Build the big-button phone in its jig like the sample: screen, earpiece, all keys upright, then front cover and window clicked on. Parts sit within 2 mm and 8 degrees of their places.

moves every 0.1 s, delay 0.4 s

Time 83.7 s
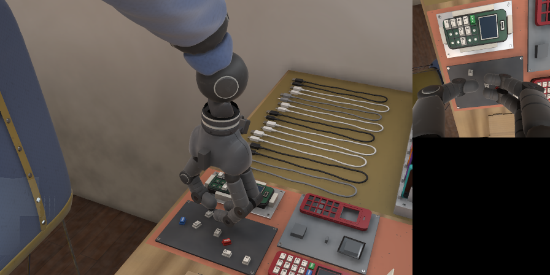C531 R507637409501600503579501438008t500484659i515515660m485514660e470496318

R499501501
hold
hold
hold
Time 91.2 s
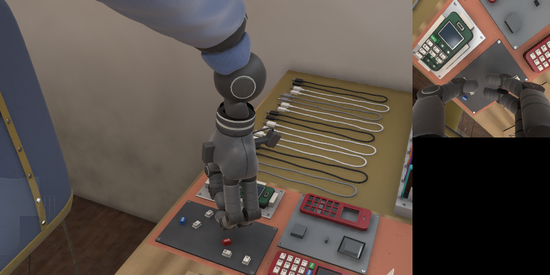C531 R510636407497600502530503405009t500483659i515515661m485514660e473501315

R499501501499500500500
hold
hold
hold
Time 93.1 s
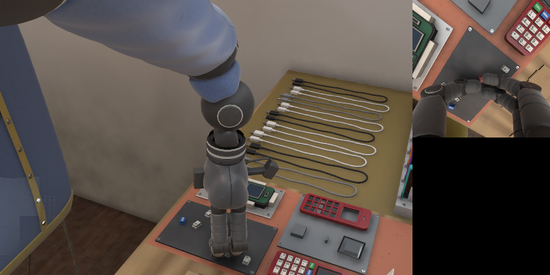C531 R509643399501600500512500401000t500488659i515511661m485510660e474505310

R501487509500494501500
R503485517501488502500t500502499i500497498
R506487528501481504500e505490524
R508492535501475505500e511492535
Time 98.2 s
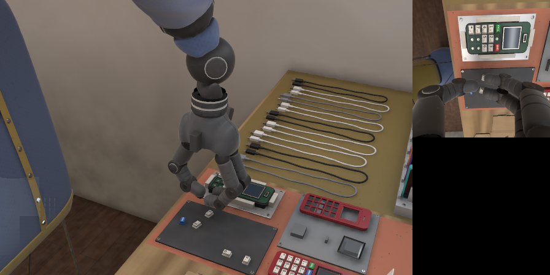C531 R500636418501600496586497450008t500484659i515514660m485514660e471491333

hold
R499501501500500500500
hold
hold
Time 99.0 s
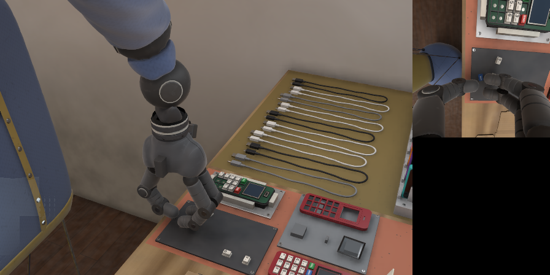C531 R491641411508600498590493457008t500484659i515514660m485514660e469491325

R499503501
R499506501
R499507501
R500506501
R500504501
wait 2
Rt500505500i500496500m500496500
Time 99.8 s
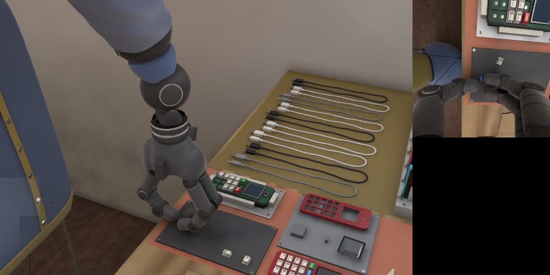C531 R491642411507600498590493457008t500484659i515514660m485514660e470492326

Ri500495500m500495500
Rt500505500i500495500m500495500
Rt500504500i500495500m500495500
Rt500501499i500499499m500500499
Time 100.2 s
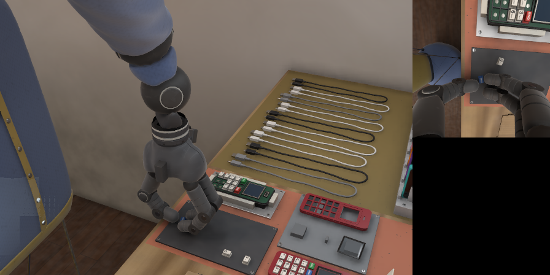C531 R491643411508600498590493457008t500484659i515514660m485514660e471493326

Rt500501498i500498498
hold
R499498501t500503498i500496498m500499500e496496500
R499495501t500503499m500498500
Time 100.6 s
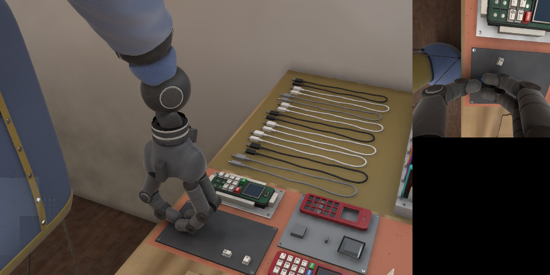C531 R491643411508600498590493457000t500488660i515511661m485508660e471493326

R499492500
R501490501
R507486506500501501500
R514485513499503502500
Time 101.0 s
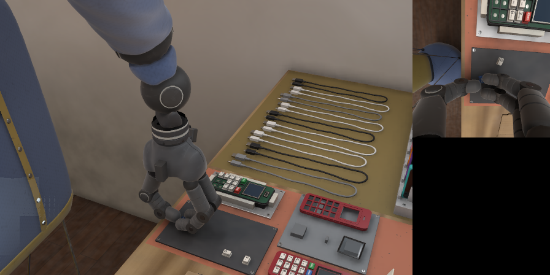C531 R491642411508600498590493457000t500488659i515511661m485509659e470492326

R523488521498506503500
R530493527497507504500e513502533
R538498531497508505500e518506540
R540500533497509506500
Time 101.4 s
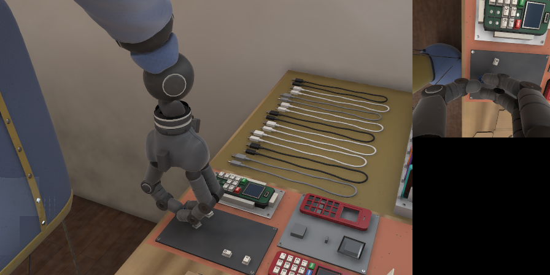C531 R493637412507600498589493456000t500488659i515512661m485508659e467490325

R536503531498509505500
R529505525498507503500
R520506517499505502500
R513506511500503501500
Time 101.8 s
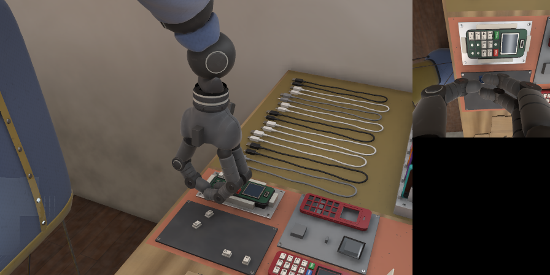C531 R506634423499600494585497447000t500488659i515512661m485508659e472491338

R506504505
R501502502
hold
hold
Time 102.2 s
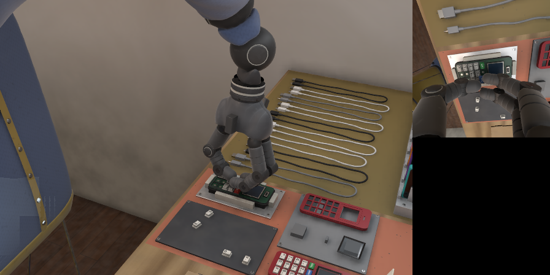C531 R517636433493599492579501439000t500488659i515512661m485508659e480496351

hold
hold
hold
hold
hold
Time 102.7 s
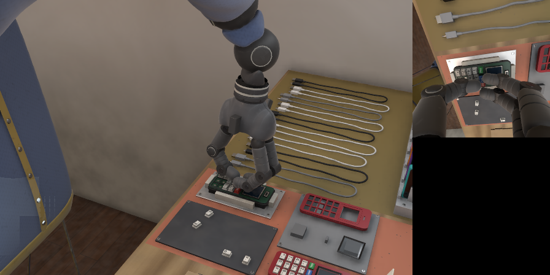C531 R518637433493599493579501439000t500488659i515512661m485508659e481497352

R499503501501501503500
R500506501502501505500
R500506500501500504500
R499504500500500502500
R499502501
R501502501
R501501501
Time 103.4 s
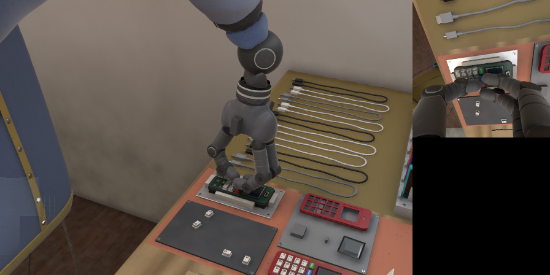C531 R518638434489599494578505438000t500488659i515512661m485508659e482499351

Rt500502499i500497498
Rt500501500i500499500
Rt500499500i500501500m500501500
Rt500497500i500502500m500503500
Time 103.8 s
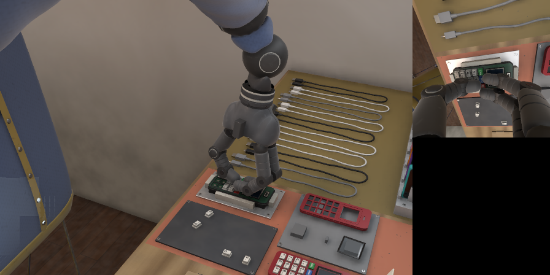C531 R518639434488599494578506438000t500488659i515512661m485508659e483500351

Rt500496500i500504500m500504500
Rt500496500m500504500
Rt500497500
hold
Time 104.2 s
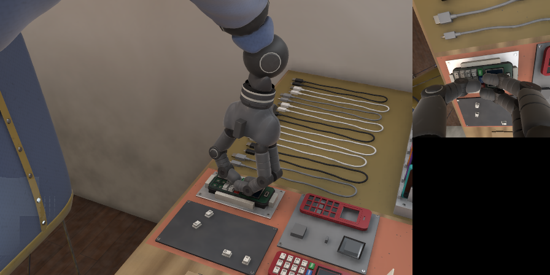C531 R518639434488599494578506438000t500488659i515512661m485508659e483500351

Rt500498500
hold
hold
Rt500500501
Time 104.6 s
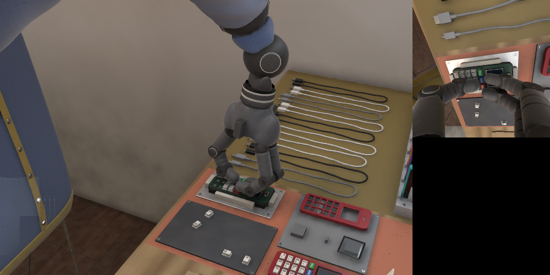C531 R518639434488599494578506438008t500484659i515515661m485512659e483500351

hold
R500500501
R500497501t500501500
R498493499
R493493494500502499500m500501500
R488495488501505498500i500499499m500502500
R480497480502507496500m500502501
R474498473502509495500
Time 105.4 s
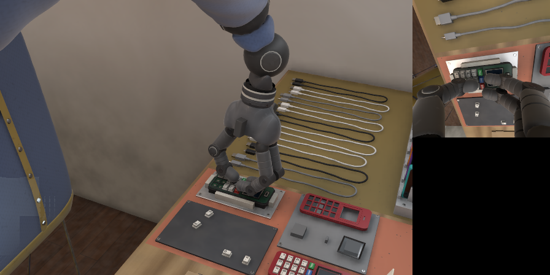C531 R519638434488599494578506438008t500483659i515516661m485512659e483500351

R469499467501512495500e483493454
R467501465501513495500e481494454
R470504469501511495500e483497460
R475509474501509496500e489501468
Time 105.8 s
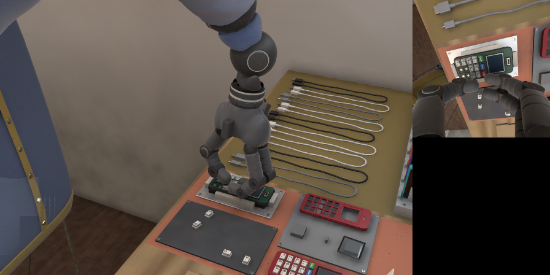C531 R513636427491600497573504432008t500484659i515515660m485514660e480498343

R483512482500507498500
R488513489500504499500
R494509495
hold
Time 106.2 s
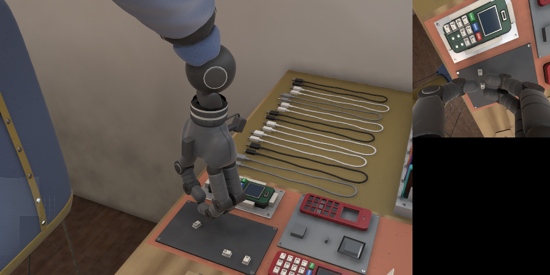C531 R501636414499600500561501421008t500484659i515515660m485514660e473496324

hold
hold
R499501501
hold
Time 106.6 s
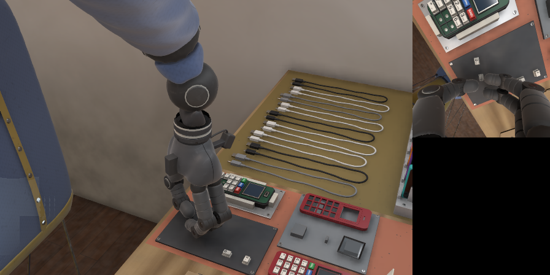C531 R497640409501600501557500418008t500484659i515515660m485514660e472498318

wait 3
R500504501
R499506501
R499507501
R499506501t500505500i500496500m500496500
Ri500495500m500495500
Rt500505500i500495500m500495500
